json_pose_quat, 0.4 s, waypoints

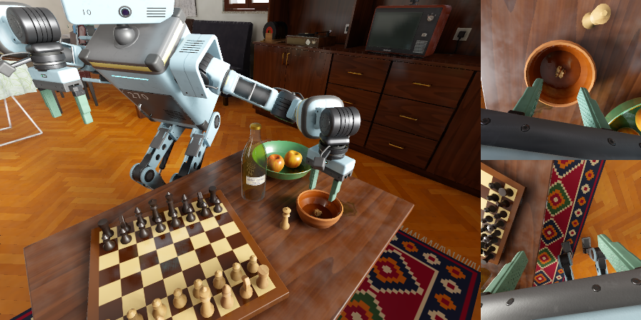R 494 70 290, 0 0 -100, 0 -100 0, 110. L 314 734 97, 1 0 -100, -50 -86 0, 55. Camera 879 707 523, -79 -31 -53, -37 93 0
{"right": {"position": [0.494, 0.070, 0.290], "rotation": [0.000, -1.000, 0.000, 0.000], "gripper": 0.110}, "left": {"position": [0.314, 0.734, 0.097], "rotation": [0.000, 0.966, -0.260, 0.004], "gripper": 0.055}}

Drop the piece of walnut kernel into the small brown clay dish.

{"left": {"position": [0.314, 0.733, 0.132], "rotation": [0.001, 0.965, -0.261, 0.003], "gripper": 0.060}}
